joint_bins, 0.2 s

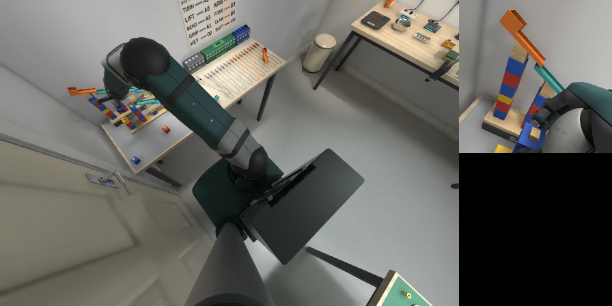R joints -20 46 85 8 30, 705 268 953, 2 33 -95, 100 -6 0, 25, tips 15 28 124, 21 67 125, 5 69 125. Torso joints 657. Base. Camera -16 139 1583, 28 -23 -93, -62 -78 0

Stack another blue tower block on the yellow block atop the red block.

124 140 121 123 128 27 128 128 128 128 128 128 128 128 128 128 128 128 128
